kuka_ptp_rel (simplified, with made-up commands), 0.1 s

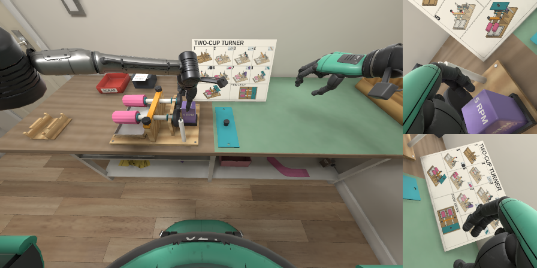R joints 80 91 -69 112 99 -40 -32, 522 -353 242, 41 -6 -91, 68 69 25, 41, tips 15 19 124, 24 75 126, 6 75 126, -10 40 66, -22 39 60. L joints 105 23 -109 91 58 -72 71, 582 54 131, 1 21 -98, -100 4 -1, 63, tips 15 -8 124, 23 -85 125, 6 -86 125, -10 -41 65, -22 -39 59. Torso joints 267. Base. Head 0 46. Camera 123 0 494, 62 0 -78, 0 -100 0

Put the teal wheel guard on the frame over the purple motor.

R: GRIP(41.0)
L: PTP_REL {A1 0.24, A2 0.12, A3 0.28, A4 0.09, A5 0.27, A6 -0.28, A7 -0.27}
L: GRIP(62.9)
